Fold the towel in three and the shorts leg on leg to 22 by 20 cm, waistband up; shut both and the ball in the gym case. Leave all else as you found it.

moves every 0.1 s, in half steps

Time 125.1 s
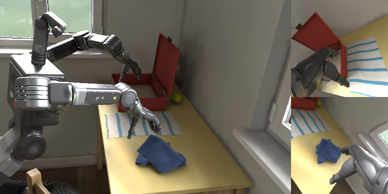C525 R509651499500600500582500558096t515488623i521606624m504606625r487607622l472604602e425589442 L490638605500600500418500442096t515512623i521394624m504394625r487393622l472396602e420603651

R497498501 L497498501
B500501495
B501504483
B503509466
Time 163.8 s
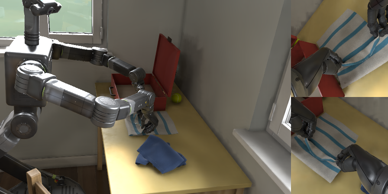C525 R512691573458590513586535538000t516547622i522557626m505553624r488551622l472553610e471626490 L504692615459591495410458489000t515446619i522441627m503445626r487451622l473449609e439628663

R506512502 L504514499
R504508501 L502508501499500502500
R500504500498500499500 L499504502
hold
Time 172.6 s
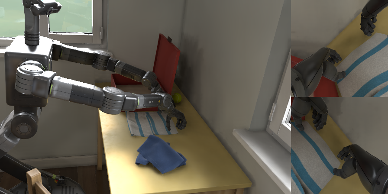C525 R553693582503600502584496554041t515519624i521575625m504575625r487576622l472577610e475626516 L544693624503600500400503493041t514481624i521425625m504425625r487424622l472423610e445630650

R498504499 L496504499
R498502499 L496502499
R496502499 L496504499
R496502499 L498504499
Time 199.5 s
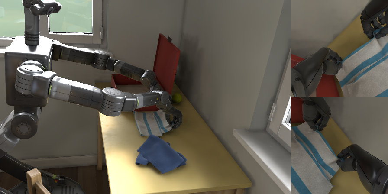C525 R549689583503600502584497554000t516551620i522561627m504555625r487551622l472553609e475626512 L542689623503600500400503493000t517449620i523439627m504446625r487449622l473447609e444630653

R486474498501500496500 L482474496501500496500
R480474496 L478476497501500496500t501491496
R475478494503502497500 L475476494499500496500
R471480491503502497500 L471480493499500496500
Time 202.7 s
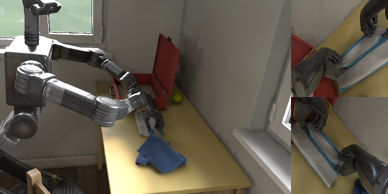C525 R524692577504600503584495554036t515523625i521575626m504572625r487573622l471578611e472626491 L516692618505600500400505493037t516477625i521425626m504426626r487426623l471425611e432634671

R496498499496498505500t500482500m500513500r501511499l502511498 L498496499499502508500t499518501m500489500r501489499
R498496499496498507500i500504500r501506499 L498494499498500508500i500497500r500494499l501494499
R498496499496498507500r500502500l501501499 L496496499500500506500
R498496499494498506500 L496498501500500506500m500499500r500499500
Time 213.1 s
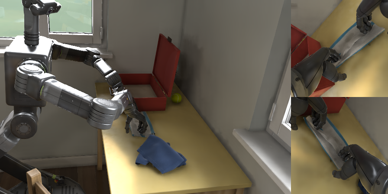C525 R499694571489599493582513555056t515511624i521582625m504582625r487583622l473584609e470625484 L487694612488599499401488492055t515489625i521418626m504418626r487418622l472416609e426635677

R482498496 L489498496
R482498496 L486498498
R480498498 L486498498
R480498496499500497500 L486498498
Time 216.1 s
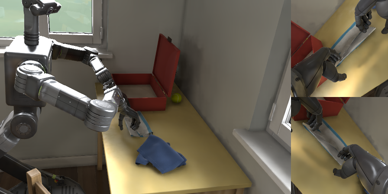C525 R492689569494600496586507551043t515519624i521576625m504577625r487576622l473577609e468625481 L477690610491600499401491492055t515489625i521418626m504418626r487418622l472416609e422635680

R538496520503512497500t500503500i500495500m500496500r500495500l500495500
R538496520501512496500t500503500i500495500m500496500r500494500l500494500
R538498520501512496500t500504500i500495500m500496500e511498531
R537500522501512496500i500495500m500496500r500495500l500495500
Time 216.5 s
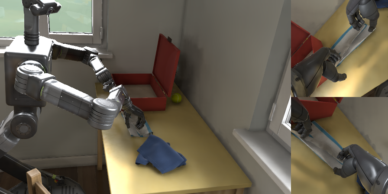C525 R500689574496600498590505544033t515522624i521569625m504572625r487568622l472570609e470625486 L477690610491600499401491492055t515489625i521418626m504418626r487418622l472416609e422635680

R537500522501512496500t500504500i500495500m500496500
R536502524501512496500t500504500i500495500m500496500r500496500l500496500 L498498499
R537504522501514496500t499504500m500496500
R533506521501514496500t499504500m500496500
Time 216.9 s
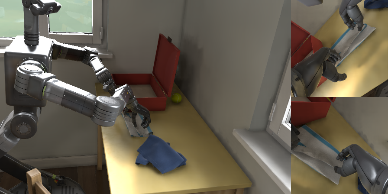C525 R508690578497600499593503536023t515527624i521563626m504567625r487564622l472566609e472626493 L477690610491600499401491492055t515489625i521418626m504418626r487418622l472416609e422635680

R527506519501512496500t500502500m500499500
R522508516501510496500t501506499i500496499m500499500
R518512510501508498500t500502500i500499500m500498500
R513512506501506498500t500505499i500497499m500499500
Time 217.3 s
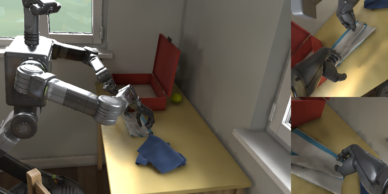C525 R513692582499600499596501529016t515532624i521561625m504564625r487563622l472565609e473629498 L477690610491600499401491492055t515489625i521418626m504418626r487418622l472416609e422635680

Rt501512496i500495498m500497499
R499502502t500499500i500502500m500499500
hold
hold
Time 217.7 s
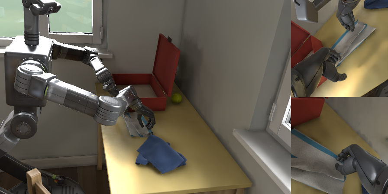C525 R514693582500600500596500527010t516536623i521560624m504562625r487563622l472565609e473629499 L477690610491600499401491492055t515489625i521418626m504418626r487418622l472416609e422635680

hold
R496498499t500499501
R492500498
R492502498
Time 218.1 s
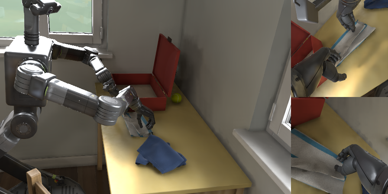C525 R514693582500600500596500527017t515531624i521562625m504563625r487563622l472565609e473630499 L477690610491600499401491492055t515489625i521418626m504418626r487418622l472416609e422635680

R494502498
R499502497
R498502499
R498502499
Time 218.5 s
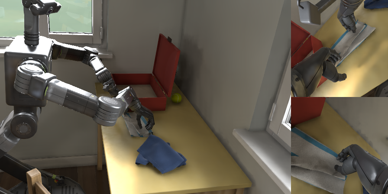C525 R513694582500600500596501527017t515531625i521562625m504563625r487563622l472565609e472630499 L477690610491600499401491492055t515489625i521418626m504418626r487418622l472416609e422635680

R498502499
hold
R498502499
hold
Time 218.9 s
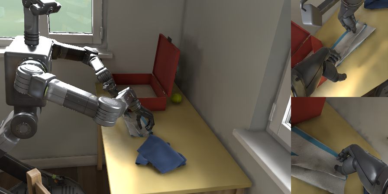C525 R513695582500600500596501527017t515531625i521562625m504563625r487563622l472565609e472631499 L477690610491600499401491492055t515489625i521418626m504418626r487418622l472416609e422635680

R498502499
R500502500
R498502499
R496502499t500496499i500503500m500503500r500503500l500503500
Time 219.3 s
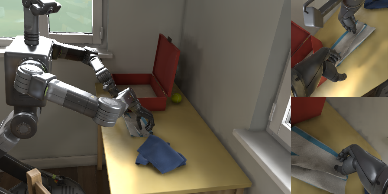C525 R513696582500600500596500527017t515531625i521562625m504563625r487563622l472565609e472631499 L477690610491600499401491492055t515489625i521418626m504418626r487418622l472416609e422635680

R495504496
R492502498t500493500i500505501m500505501r500505500l500505500
R492502498t500493501
R492502498t500490501i500507500m500506500r500505500l500505500
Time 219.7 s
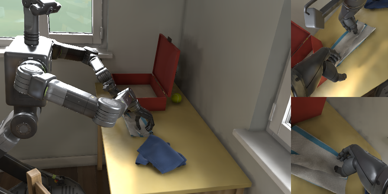C525 R512696582500600500596500527025t515527624i521566626m504567625r487568622l472570609e472631499 L477690610491600499401491492055t515489625i521418626m504418626r487418622l472416609e422635680

R492502498t500491501i500507500m500506500
R490502497t500490500i500508500m500507500r500504500l500504500
R491502495t500491500i500507500m500506500r500503500l500503500
R491502495t501490500i500508500m500508500r500505500l500504500
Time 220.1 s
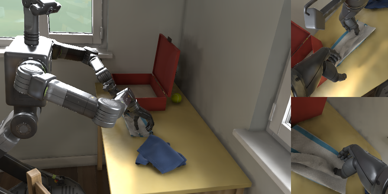C525 R511696582500600500596500527040t515519624i521574625m504574625r487573622l472575609e472631498 L477690610491600499401491492055t515489625i521418626m504418626r487418622l472416609e422635680

R491502495t501492500
R492502498t501491500i500507500m500507500r500505500l500505500
R493502496i500506500m500506500
R493502496t500493500i501508500m500507500r500504500l500505500
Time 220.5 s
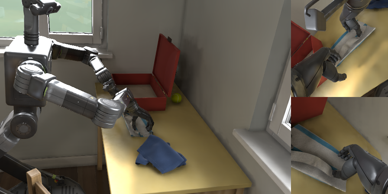C525 R510696581500600500596500527053t516511624i521579625m504580625r487578622l472580609e472632498 L477690610491600499401491492055t515489625i521418626m504418626r487418622l472416609e422635680

R493502496
R493502496t500494500i501508499m500506500r500504500l500504500
R493502496i500507500m500505501
R493502496t499494500i500508500m500507501r500505500l501503500
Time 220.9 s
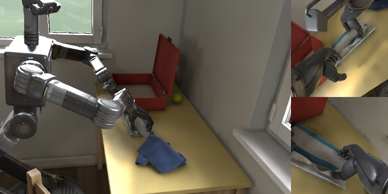C525 R509696581500600500596500527065t516506624i521586625m504587625r487583622l472585609e472632497 L477690610491600499401491492055t515489625i521418626m504418626r487418622l472416609e422635680

R493502496m500505501l501503500
R493502496t499494500i500507500m500507500r500505500
R492504498t499494500
R490502497t499491499i500507499m500507500r500505500l500502500
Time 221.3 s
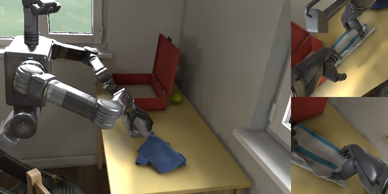C525 R508696581500600500596500527071t515506624i521591625m504592625r487588622l473588609e471632496 L477690610491600499401491492055t515489625i521418626m504418626r487418622l472416609e422635680

R490502497t499490499
R491502495t500487499i500508499m500506500r500504500l500505498
R493502496l500505498
R493502496t500496500i500505500m500506500r500504500l500506498
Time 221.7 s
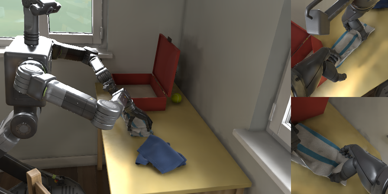C525 R506696580500600500596500527090t515493624i521599624m504597625r487593622l473592608e471632496 L477690610491600499401491492055t515489625i521418626m504418626r487418622l472416609e422635680

R492502498t500503501m500504500
R492502498t500502501i500504500m500506500r500505500l499505498
R493502496t501502500i500502500m500504500
R493500496t500498500i500503500m500505500r500505499l500504498
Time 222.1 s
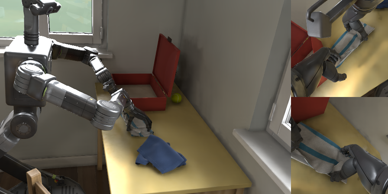C525 R505696580500600500596500527093t515495624i521604624m504602625r487598622l472598606e471633495 L477690610491600499401491492055t515489625i521418626m504418626r487418622l472416609e422635680

R493502496i500498501
R492502498t500496500i500499501m500504501r500505500l500503498
R493502496
R493502496
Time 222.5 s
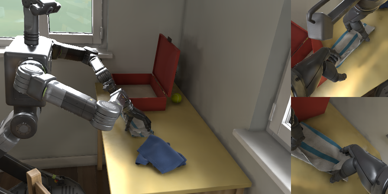C525 R504696580500600500596500527096t515491624i521603625m504607625r487604622l473599605e471633495 L477690610491600499401491492055t515489625i521418626m504418626r487418622l472416609e422635680

Rm500500501
Rm500498500
Rm500497500
Rm500496500
Rm500496501
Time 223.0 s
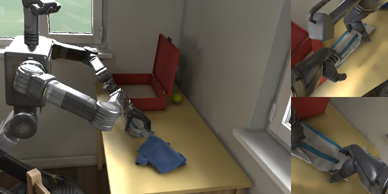C525 R504696579501600500596499527096t515491624i521602625m504607625r487604622l473599605e471633495 L477690610491600499401491492055t515489625i521418626m504418626r487418622l472416609e422635680

Ri500502499m500495501
hold
Ri500503499m500494501
hold
Rm499494501
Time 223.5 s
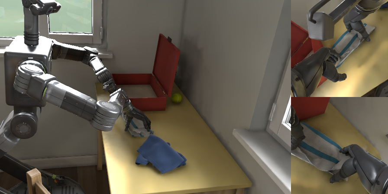C525 R504696579501600500596499527096t515491624i521602625m504605625r487604622l473599605e471633495 L477690610491600499401491492055t515489625i521418626m504418626r487418622l472416609e422635680

R496500499i500503499 Lm500501500r500502500l500501500
R498496499i500501500 L500496500t501495499i500503499m500502499r500506500l500506500
R498492499m500495501 L500492500t500498500i500501500m500501500r500501500l500501500
R499486497501498503500 L502490501501500498500r500500499l500501500
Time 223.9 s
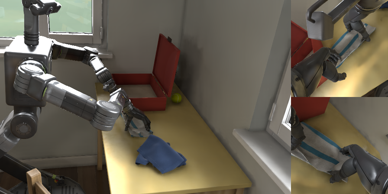C525 R504696579500600500596500527096t515491624i521604625m503601626r487604622l473599605e471633495 L477689610491600499401491492051t515486625i521420625m504420625r487421622l472420609e422634680

R499480497 L500490500r500498500l500498500
R501476498500496500500m500502499 L502490501501498498500i500501500m500501500
R502478501t500502500i500498500m500501499r500497500l499501500 L503490499501498498500i500501500r500502500l500501500
R502484501499496502500t500507502i500496501m501500500r500492500l500498501 L504490499t501493499i500504500m500502500r500502500
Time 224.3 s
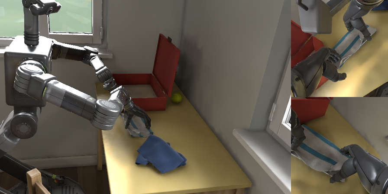C525 R504692579500600500596500530095t515491624i521603625m504601625r487604622l472599605e471631494 L478688610492600499401492491052t515487625i521420625m504420625r487420622l472418610e423634680

R502488501499496502500t500504500i500496500m500497500r500498500l500499500 L506492502501500498500t500497500i500503500m500503500r500503500
R503490499500492500500t500505501i500497501m500499500r500498500 L508494502501500498500t500495499i500503499l500501500
R504490499501492498500t500498499i500501500l500502499 L510496503501500496500t499500500i500501500m500501500r500501500l500499500
R505492497500490500500t500502500i500496500m500496500r500496500l500499501 L510496501t500498500i500501500m500501500r500502500l500503500
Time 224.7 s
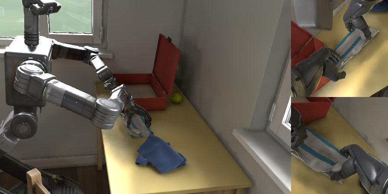C525 R505690579499600500594501534088t515497625i521599626m504599625r487599622l472598605e471629493 L480687611494600500401494491043t515482624i521424625m504423625r487423622l472420610e423634680

R505494497500490500500t500503500i500498500m500499500r500495500l500497502 L510496501t501492499i500504500m500503499r500504500l500505500e504492499
R505494497500488500500t500499500i500502500r501500500l500499501 L512496502501500498500t500497500i500503500m500504500r500503500l500502500e504492499
R504494499500488500500t500503500i500498500m500495500r500497500 L513498504t500497500m500502500r500504500l500504500e504494499
R506496500500486500500i500493500m500495500r500496500l500496502 L513498504501500498500t499502500r500501500l501500500
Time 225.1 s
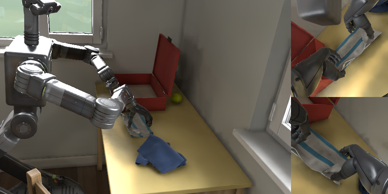C525 R506689579499600500591501541085t515497625i521598626m504596625r488596622l472596606e471628491 L482686611495600500400495491036t515478624i521427625m504426625r487427622l472424610e424632680

R505496497500486500500t500507499i500491499m500495500l500495502 L513498504t500498500i500504500m500505500r500504500l501504500
R505496497502488501500t500504499i500493499m500495500r500496500l500495502 L512496502499500497500t500496500i500502500m500502500
R505496497503488499500t500503500i500497500m500495500r500496500l500495501 L512496502t500501500i500500501r500501500l500501500
R507498498501488498500t500505500i500495500m500495500r500496500l500496500 L511498504501500496500t500501500i500501500m500501500r500502500l500503500
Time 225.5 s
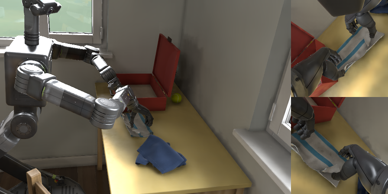C525 R507689579499600500587501549069t515504624i521588625m504589625r487590622l473589609e471627490 L485686612496600500400496491032t515476624i521428626m504428625r487430622l473427610e424632680

R507498498500488500500t500505500i500495500m500495500r500495500l500496500 L513498504t500495499i500504499m500503499r500503500l500504500
R506498500500490500500t500504500m500495500r500495500l500497500 L511500504501500498500t500497500i500505499m500503500l500502500
R506498500500488500500t500505500i500495500m500495500r500495500l500495500 L514500502499498497500t500497500i500504500m500504500r500503500l500503500
R506500500500488500500t500505500i500495500m500495500r500495500 L512502502t500500501i500499500m500500501
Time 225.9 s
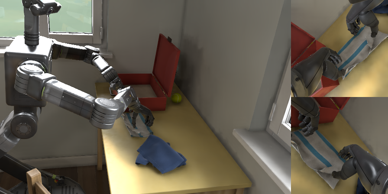C525 R509689579499600500584501555059t515509624i521583625m504584625r487584622l473584609e471627489 L488686613497600500400497491026t515474624i521433625m504431625r487433622l473430610e425632679

R507500498500488500500t500505500i500495500m500495500r500495500l500496500e503490499 L512502502t500494499i500502500m500501500r500502500l500503500
R507500498500488500500t500504500i500495500m500495500r500495500l500497500 L511502504501500496500t500498500m500503500
R507500498500488500500t500504500i500495500m500495500r500495500l500495500 L511502504t500498499i500501500m500502499r500501500l500502500
R506500500500490500500t500504500i500495500m500495500r500495500 L510504503t500502501m500501500
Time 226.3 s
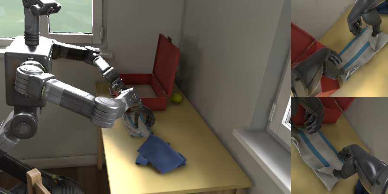C525 R511690579499600499578501563046t515515624i521575625m504576625r487577622l473578609e471625488 L491687613499600500400499491021t515470624i521434625m504434625r487435622l473433610e425633679

R504502499500490500500t500504500i500495500m500495500r500495500l500495500 L508504502500498500500t500500501r500501500
R504502499500492500500t500504500i500496500m500495500r500495500l500496500 L508504502t501492498i500504499m500502499
R503502499500492500500t500504500i500495500m500495500r500494500l500495500 L506506502t500499500i500499500m500501500
R503504499501494498500t500504500m500496500r500495500l500496500 L504508501501500498500t499500500m500499500
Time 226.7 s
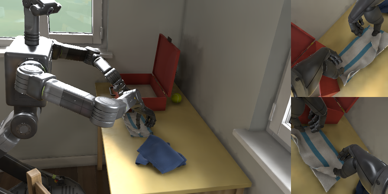C525 R512690579499600499574501567036t515520624i521570625m504571625r488572622l473573609e471625488 L493688614499600500401499490016t516467623i521436624m504435624r487436622l473434610e425634678

R501506498500494500500t500504500i500495500m500495500r500494500l500495500 L502510501t500494499i500502500m500501500
R501508498500496500500t500505500m500496500 L502512501t501485495i500507498m500504499
R500508500t500505500i500497500m500496500r500497500l500497500 L502514501t500503501i500499501m500500501
R500510500500498500500t500505500 L500514500i500499501m500500501
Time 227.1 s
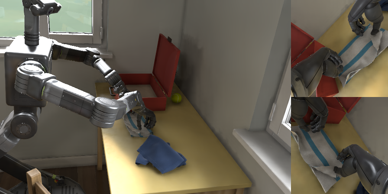C525 R512692578499600499572501570024t515526624i521564626m504564625r488565622l472567609e471626488 L494691614500600501401500490007t516460622i521438624m504437625r487436622l473434610e425635678

R498506499t500502500m500499500 L498510499
R498502499t500506498i500496499m500498499
Rt500502500i500499500m500500499 Lt500501500
Rt500506499i500497499m500498499
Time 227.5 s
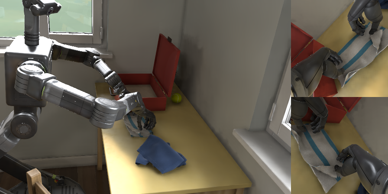C525 R513693578499600499571501570016t515531624i521562625m504562625r488564622l472566609e471626489 L494693614500600500401500490018t515470625i521436625m504436625r487436622l473434610e425636677

Rt501511497i500495498m500497499
Rt500499501i500502501m500501501
R495500496503500499500i500504501 L500498500
R492500493503500497500 L500500500501500498500
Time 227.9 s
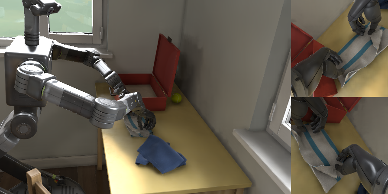C525 R512694578499600500571501570015t515533624i521562625m504563625r488564622l472566609e471627488 L494693614500600500401500490018t515470624i521436625m504436625r487436622l473434610e425636677

R492502493503500497500 L498502499
hold
R498502499 L498502499
hold
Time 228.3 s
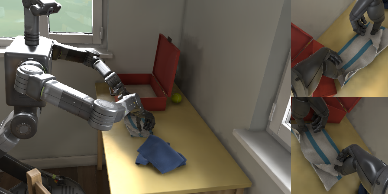C525 R512694577500600501571499570018t515531625i521563625m504563625r488564622l472566609e470627487 L494694614501600501401501490018t515470624i521436625m504436625r487436622l473434610e425636677

R498502499 L498502499
R497502501 L498502499
L498502499
R498502499 L498502499
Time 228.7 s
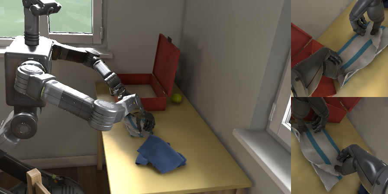C525 R512695578500600501571499570018t515531625i521563625m504563625r488564622l472566609e470628487 L494695614501600501401501490018t515470624i521436625m504436625r487436622l473434610e425637677

R498502499
R498502499 L498502499
R498502499 L500502500
R498502499 Lt500501500i500499500m500499500r500499500l500499500
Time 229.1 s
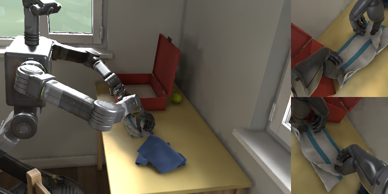C525 R512696578500600501571499570018t515531625i521563625m504563625r488564622l472566609e470628487 L494695614501600501401501490018t515470624i521436625m504436625r487436622l473434610e425637677

R496502499t500496499i500502500m500503500r500502500l500502500 L496502499t500502500i500498500m500498500r500498500l500498500
R495504496t500498499i501500500m500501500r500500499l501500500 L494502500t500501500i500499500m500499500r500499500l500499500
R496502494t500493500i500504500m500504500r500504500l500504500 L492502499t500504500i500496500m500496500r500496500l500496500
R494500494t500494500i500502500m500502500r500502500l500502500 L492502499t500501500i500499500m500499500r500499500l500499500
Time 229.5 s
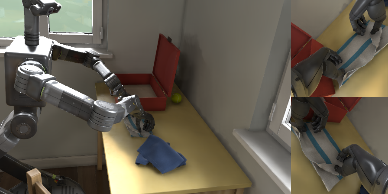C525 R511696577500600501571499570020t515530623i521565625m504565625r488566621l473568609e470628486 L493696614501600501401501490022t515472624i521434625m504434625r487434622l472432610e424638677

R494500494t499489501i500506500m500507500r500506500l500506500 L492502499t500506500i500495500m500495500r500495500l500495500
R494502494t499492501i500502500m500503500r500502500l500502500 L492502499t500503500i500499500m500499500r500499500l500499500
R494502494t500489500i500506500m500506500r500506500l500506500 L492504499t500510500i500494500m500493500r500494500l500494500
R494502494t500492500i500502500m500502500r500502500l500502500 L490502499t500507500i500497500m500497500r500499500l500499500
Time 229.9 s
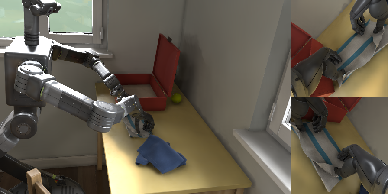C525 R510696576501600501571499570031t515524624i521569625m504570625r487570622l473572609e469629485 L492696614501600501401501490026t515473624i521432625m504432625r487431622l472429610e424638677

R494502494t500487500i500506500m500507500r500506500l500506500 L490502499t500513500i500491500m500491500r500494500l500494499
R494502494t500490501i500503500r500503500l500503500 L490502499t500509500i500495500m500495500r500499500l500499499
R494502494t500488500i500506500m500509500r500506500l500506500 L492502499t501514500i500490500m500490500r500494500l500493500
R494502494t500492500i500503500r500503500l500502500 L492502499t501511501i500493501m500494501r500497500l500497500
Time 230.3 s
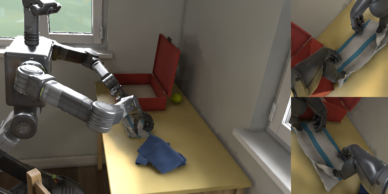C525 R509696576500600501571499570047t515514624i521575625m504578625r487576622l472578609e469629485 L491696613501600501401501490042t515481623i521424625m504423625r487425622l472423609e424638678

R492502493t500489500i500505500m500508500r500505500l500505500 L491502501t500515500i500489500m501490500r500493500l500494500
R492500493m500507500 L489502501t500512500i500493500m501493500r500497500l500497500
R494502494t500490500i500505500m500508500r500505500l500505500 L489502501t499515500i500491500m500491500r500494500l500494500
R496502492i500504500m500507500 L490502499t499514500i500493500m500492500r500494500l500494500
